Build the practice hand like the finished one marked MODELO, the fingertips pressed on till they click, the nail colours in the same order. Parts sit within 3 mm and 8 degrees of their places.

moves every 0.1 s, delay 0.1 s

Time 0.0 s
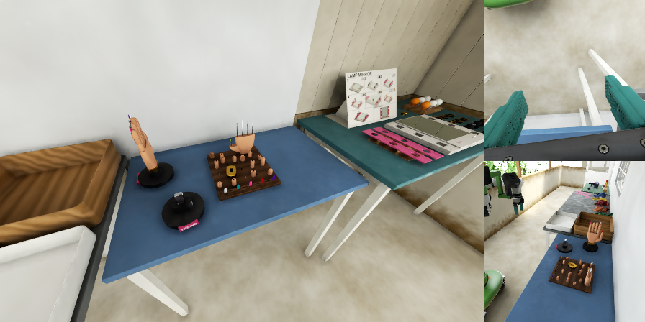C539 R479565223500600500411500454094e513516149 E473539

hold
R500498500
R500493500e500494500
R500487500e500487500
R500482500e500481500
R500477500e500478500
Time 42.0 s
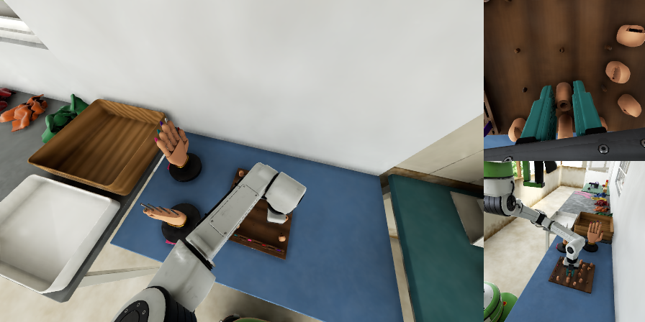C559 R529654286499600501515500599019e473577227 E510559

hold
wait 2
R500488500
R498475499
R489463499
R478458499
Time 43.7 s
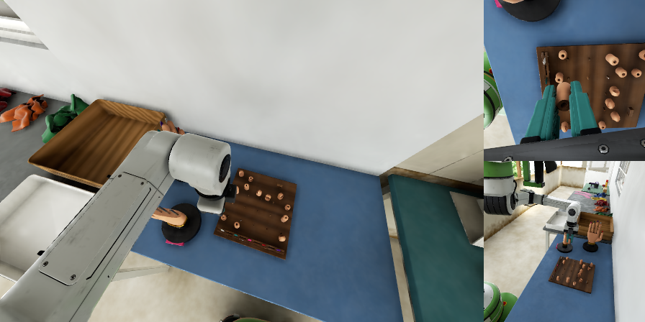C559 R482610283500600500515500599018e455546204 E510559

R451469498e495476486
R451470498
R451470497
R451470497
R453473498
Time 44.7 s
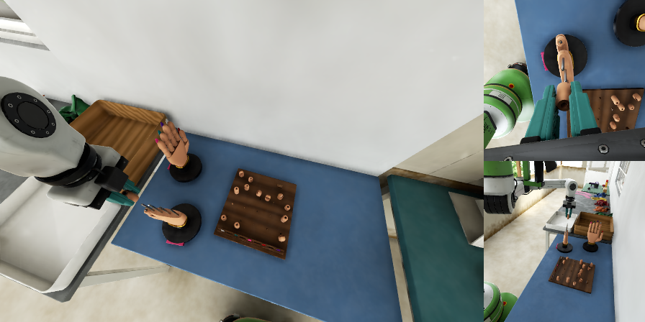C559 R439590280500600500515500599018e453533199 E510559

R500508500
hold
hold
hold
hold
R500508500
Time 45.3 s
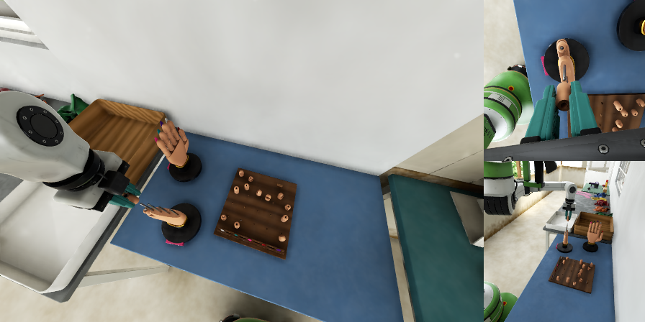C559 R438593280500600500515500599018e453534199 E510559

R500515500
R500517500
R500514500
R500517500
R500523500
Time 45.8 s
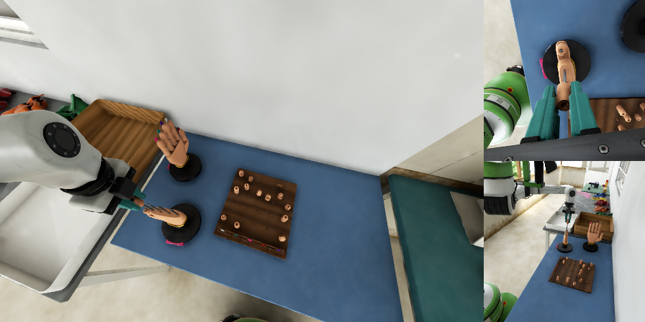C559 R438601280500600500515500599018e454539199 E510559

R500529500
R500530500e503515501
R500526500e502510501
R501518500
R501509499
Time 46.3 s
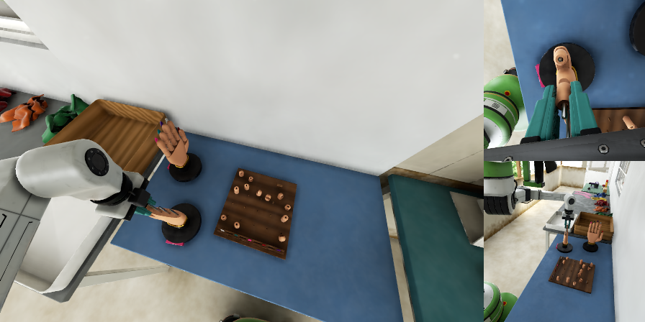C559 R438615280500600500515500599018e455546200 E510559

R500502499
hold
hold
R500500500500500500510
hold
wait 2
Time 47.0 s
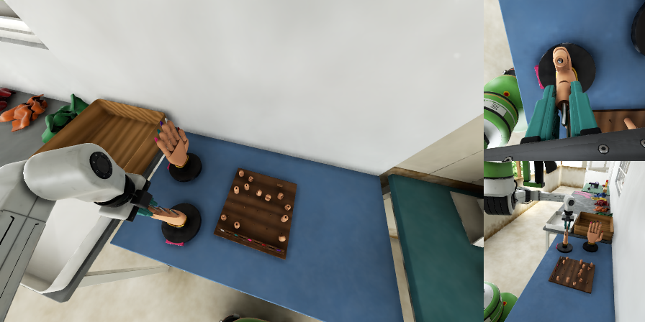C559 R438616280500600500515500599021e455546200 E510559

hold
hold
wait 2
R500489500
R500477500
R500466500
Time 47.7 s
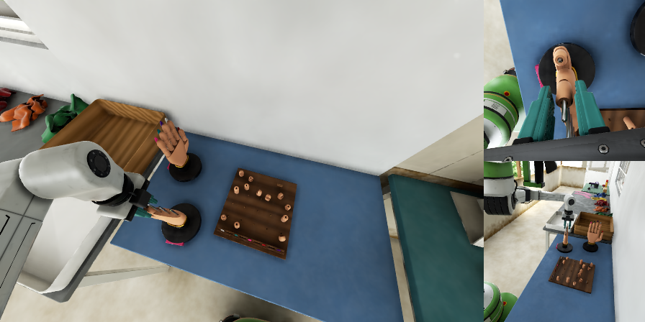C559 R438611280500600500515500599028e454544200 E510559

R503461500
R512463500e497479497
R525471500
R539487500
R549501500
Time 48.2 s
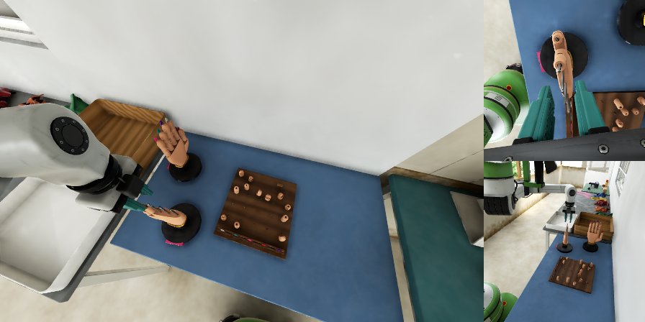C559 R447596280499600500515500599028e453536198 E510559

R552512500e501508501
R551517501e501509504
R551520501
R551520501
R550520500
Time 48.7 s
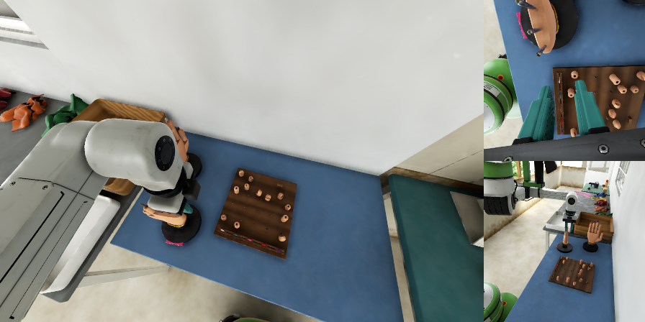C559 R472603281499600500515500599028e454541200 E510559

R550520500
R550520500e505515519
R550520500e506515522
R550520500e508517525
R551521501500500499500e510520527
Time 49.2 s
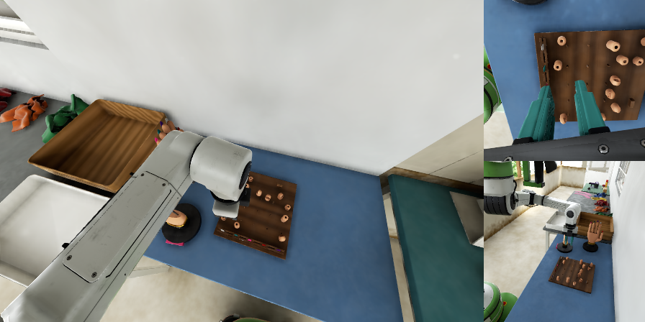C559 R501616281499600500515500599028e457552211 E510559

R551520501
R550520500
R550521500
R549522500
R546525500
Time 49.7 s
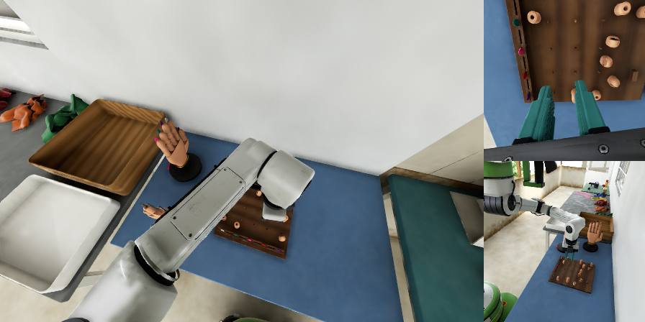C559 R527627282500600500515500599028e465563227 E510559

R541527500
R530529500
R519528500
R508523500
R503516500
